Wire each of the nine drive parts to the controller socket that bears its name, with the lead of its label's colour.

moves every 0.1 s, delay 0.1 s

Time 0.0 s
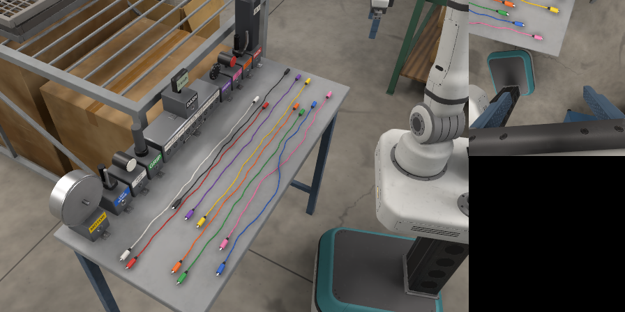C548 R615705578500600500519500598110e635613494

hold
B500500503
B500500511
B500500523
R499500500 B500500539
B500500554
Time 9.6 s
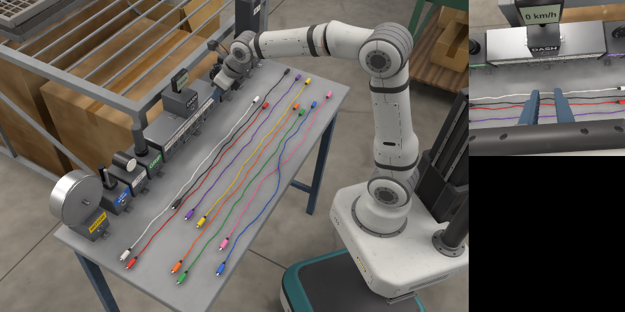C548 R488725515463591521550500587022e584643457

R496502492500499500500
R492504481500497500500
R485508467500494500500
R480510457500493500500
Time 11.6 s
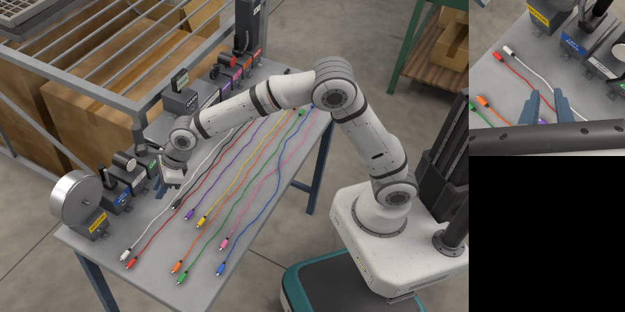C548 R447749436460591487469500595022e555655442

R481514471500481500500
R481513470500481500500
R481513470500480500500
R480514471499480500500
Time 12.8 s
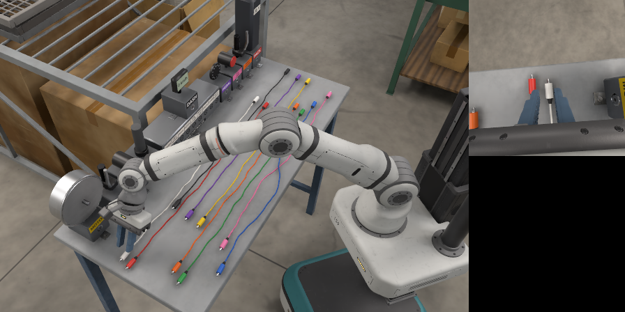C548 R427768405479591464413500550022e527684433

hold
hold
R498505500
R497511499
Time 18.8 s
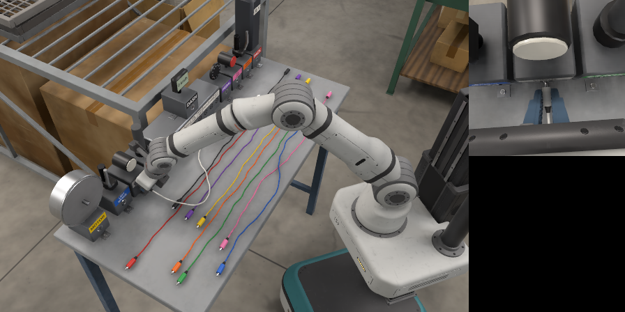C548 R433771460465591521550500586012e535673444

R493499504
R491499505
R490500505
R490500505
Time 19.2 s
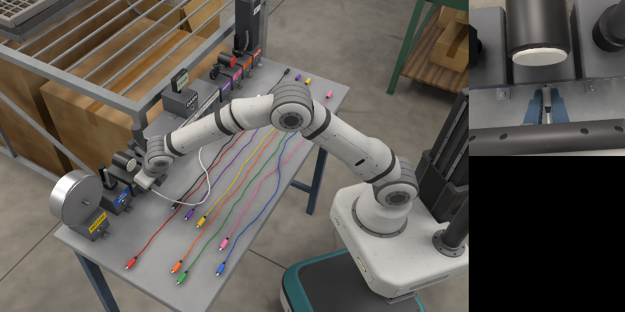C548 R432771461466592521551499586012e534674445

R490500505
hold
hold
R495500502
R497500501
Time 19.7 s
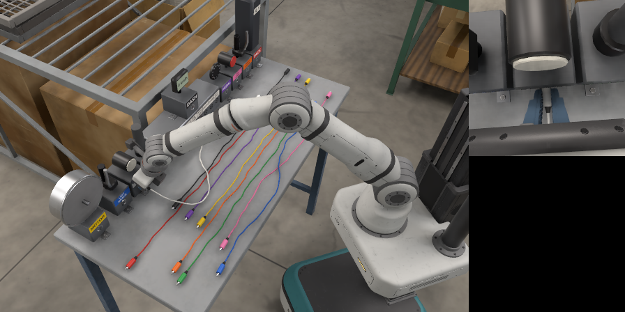C548 R431771462466592520551500586012e533675445

R499500500
R501500499
R501500498
hold
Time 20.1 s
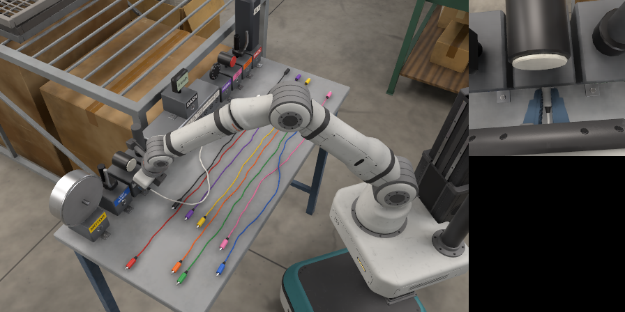C548 R431771462465591521551500586012e534674445

hold
R500499500500500500500
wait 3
R500500500500500500510
hold
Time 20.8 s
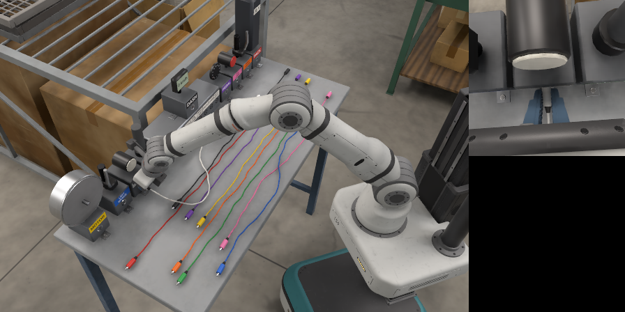C548 R431771462465591521551500586012e534674445

hold
hold
R502497499
R506489496
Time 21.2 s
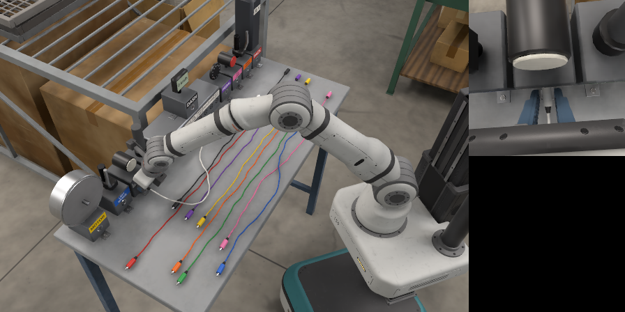C548 R431771462465591521551500586022e534674445

R513480497500503500500
R523474504500507500500
R531475516500511500500
R537483530500515500500
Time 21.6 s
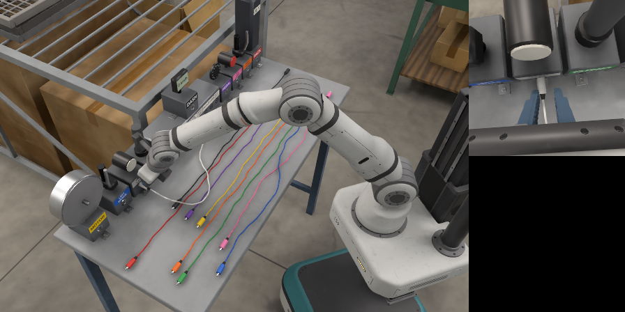C548 R438763462466591523556500583022e539669444

R539492540499517500500
R540496545500518500500
R540496546500518500500
R540496545500518500500
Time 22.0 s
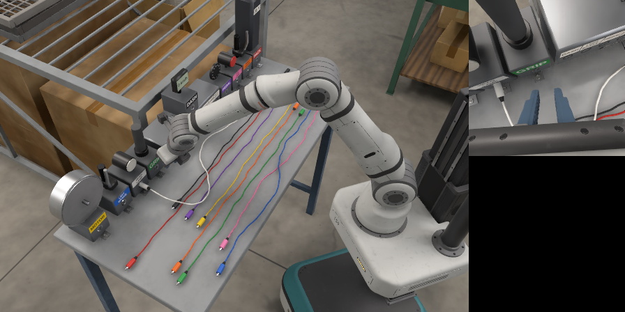C548 R454759478472591531574500567022e548660448

R539496545500518499500
R539497545500519499500
R539497545500519500500
R539498545501518500500
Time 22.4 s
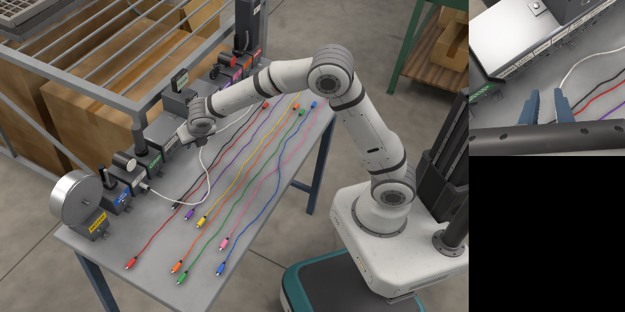C548 R470758496481591536589501546022e556656454

R538499546501518500500
R537500546500518499500
R536501547500518499500
R536502548500518500500
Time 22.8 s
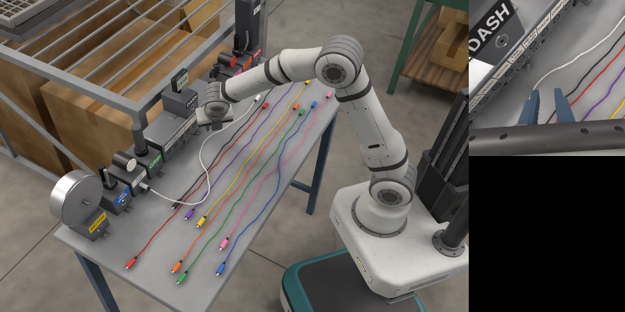C548 R485758515490591540597500522022e561653461

R535503548501518500500
R534503549501518500500
R533504549500518499500
R533505549500518499500
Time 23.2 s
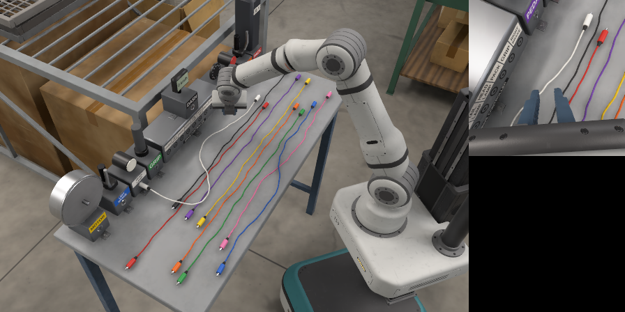C548 R499759535501591542600501497022e564654469

R532505548500518500500
R533504548501517500500
R532506547501517500500
R530510545501517500500
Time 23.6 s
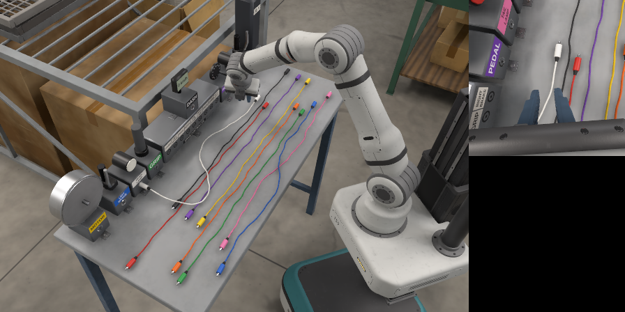C548 R512761555511591540596500473022e565658479

R524515537500514500500
R516517524500509499500
R508515512501505499500
R502508504501502500500
